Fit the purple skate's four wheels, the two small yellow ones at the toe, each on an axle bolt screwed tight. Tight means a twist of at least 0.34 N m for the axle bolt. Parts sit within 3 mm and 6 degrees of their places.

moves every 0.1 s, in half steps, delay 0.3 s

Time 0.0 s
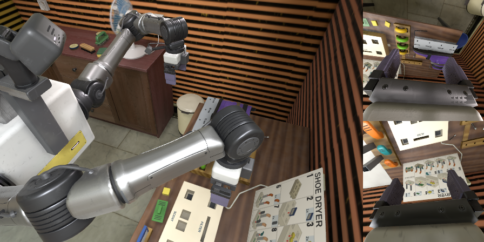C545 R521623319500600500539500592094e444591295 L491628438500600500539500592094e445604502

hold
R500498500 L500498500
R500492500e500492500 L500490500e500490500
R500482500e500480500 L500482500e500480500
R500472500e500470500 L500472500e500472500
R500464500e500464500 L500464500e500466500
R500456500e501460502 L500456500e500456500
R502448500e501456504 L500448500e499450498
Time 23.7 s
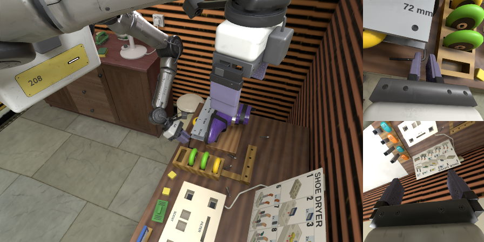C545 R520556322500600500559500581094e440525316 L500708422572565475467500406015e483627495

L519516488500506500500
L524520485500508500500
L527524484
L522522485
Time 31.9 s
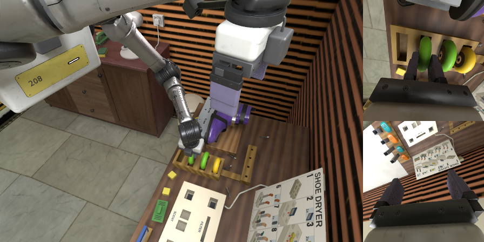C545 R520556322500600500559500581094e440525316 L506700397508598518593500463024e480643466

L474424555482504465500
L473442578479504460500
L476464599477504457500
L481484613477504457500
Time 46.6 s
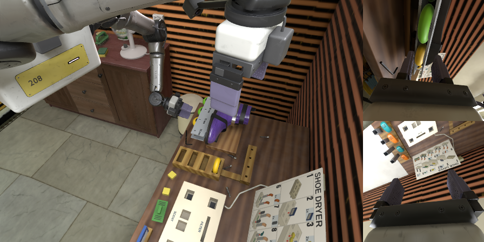C545 R520556322500600500559500581094e440525316 L504694452590529468526404487040e465617517

L513486388526496547500
L534490393525496549500
L555492400525496549500
L568494405524496547500
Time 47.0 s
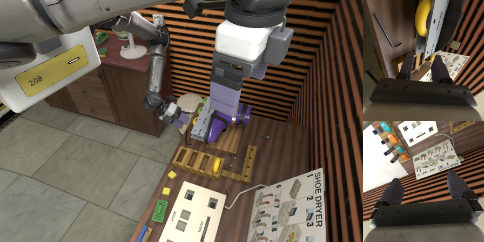C545 R520556322500600500559500581094e440525316 L499689428575563480557422473040e468622512

L576498409524494545500
L577500412524494545500
L573508419522496544500
L567518428521496542500
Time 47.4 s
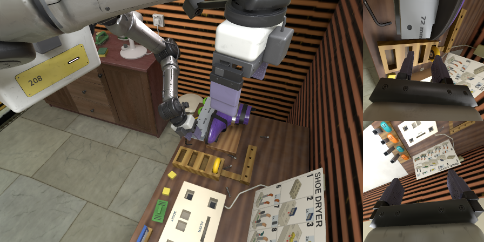C545 R520556322500600500559500581094e440525316 L511687407550586495580452464040e480631493

L554530445520496538500
L541534459515496530500
L526530478510498519500
L514520491506498510500
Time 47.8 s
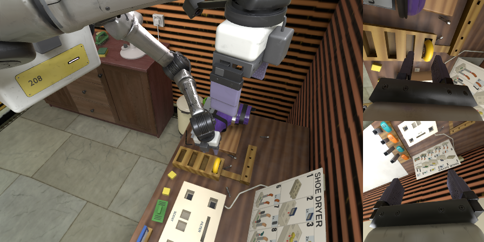C545 R520556322500600500559500581094e440525316 L526690391521597511591485462040e491635466

L506510499503498505500
hold
hold
hold
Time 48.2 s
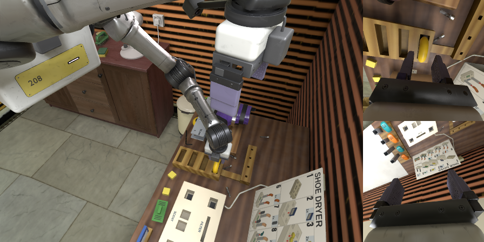C545 R520556322500600500559500581094e440525316 L531695386508598518593500463040e494634451

L499510498
L499522498
L497536497
L497542497
L499536498
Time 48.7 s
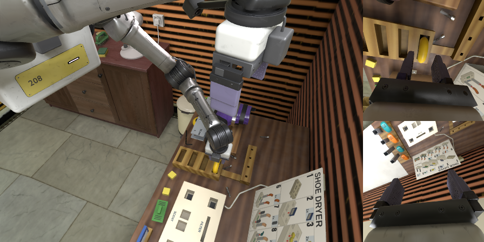C545 R520556322500600500559500581094e440525316 L531696386507598518593500463040e494635450

L499522498
L500510500
hold
L500500500
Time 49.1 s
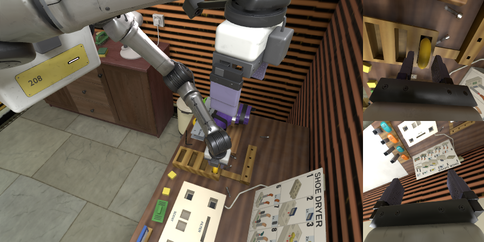C545 R520556322500600500559500581094e440525316 L531704385507598518593500463040e492636447

hold
L500500500500500500474
hold
L500500500
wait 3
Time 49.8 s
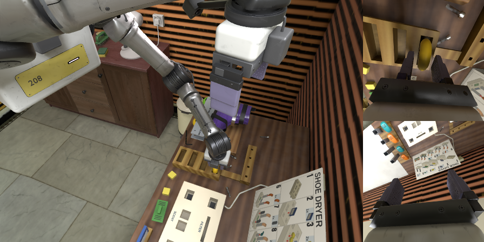C545 R520556322500600500559500581094e440525316 L531705385508598518593500463040e492637447

hold
hold
L500498500
L500494500
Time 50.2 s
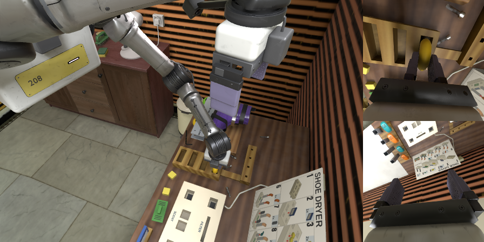C545 R520556322500600500559500581094e440525316 L531705385507598518593500463024e492637447

L500484500
L500470502500502498500
L495456505497502495500
L482442514495502488500
L468438523491502479500
L448446537483502469500
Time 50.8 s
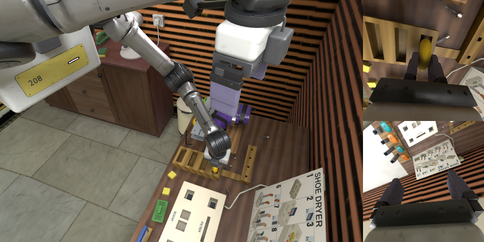C545 R520556322500600500559500581094e440525316 L531702385508598518593499463024e493636448

L429460547479504460500
L414478555476506455500
L410490558475506451500
L409500560473506450500
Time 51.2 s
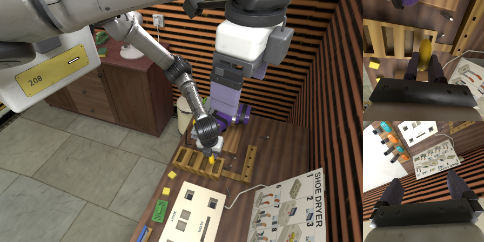C545 R520556322500600500559500581094e440525316 L524690390523597511591483462024e491635463

L409502562473506450500
L418504565473506448500
L430504567472506446500
L450506568472506446500e446482563
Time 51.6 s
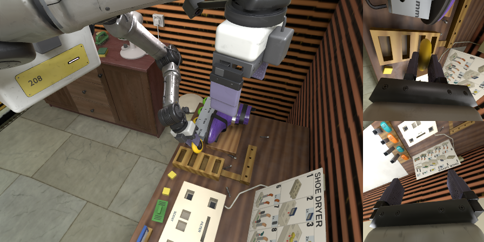C545 R520556322500600500559500581094e440525316 L506687402555583493577447465024e480635486

L467510568472506446500e458484547
L491520564472506446500
L503530556473506448500
L510536542476506453500
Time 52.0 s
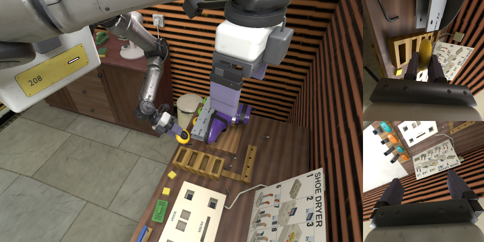C545 R520556322500600500559500581094e440525316 L491688416580555476550417476024e466632502

L513536530479504460500
L514528520484504471500
L510518511492502484500
L505508505496500491500
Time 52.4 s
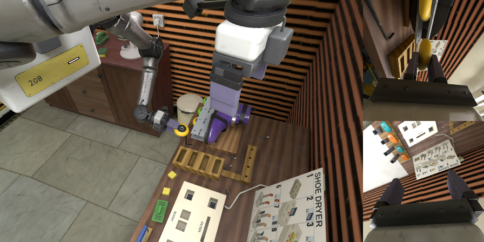C545 R520556322500600500559500581094e440525316 L490694428592517465515401492024e459633505

hold
L500500500500500500500
hold
L502498500
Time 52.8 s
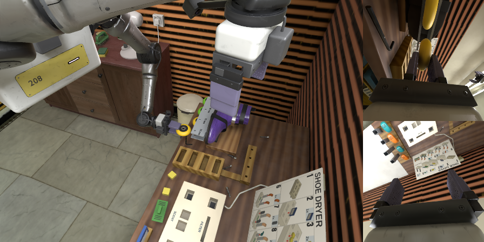C545 R520556322500600500559500581094e440525316 L492699431593500463500400500024e457637501

L505498497
L512498493
L525498490
L536500486
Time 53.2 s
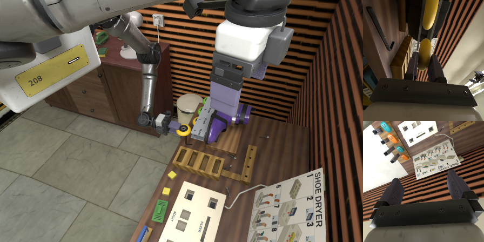C545 R520556322500600500559500581094e440525316 L492699431593500463500400500024e457637502

L541500485
L539498483
L534498486
L530498489
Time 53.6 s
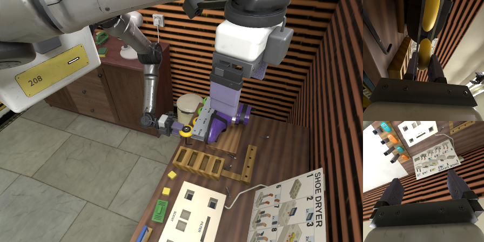C545 R520556322500600500559500581094e440525316 L497699429593500463500400500024e459637500

L520498493
L512498495
hold
hold
